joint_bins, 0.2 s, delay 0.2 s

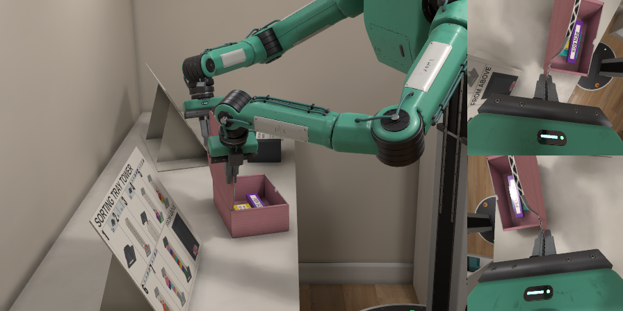R joints 50 37 -62 91 75 -77 -45, 603 -151 178, -1 37 -93, 100 -1 -2, 2. L joints 49 33 -59 89 73 -79 -47, 608 128 176, -2 -38 -93, -100 3 1, 2. Torso joints 812. Base. Camera 980 1708 812, -22 -92 -34, -97 24 -3

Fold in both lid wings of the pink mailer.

122 132 130 140 116 134 163 0 122 132 131 140 117 134 163 0 128 128 128 128
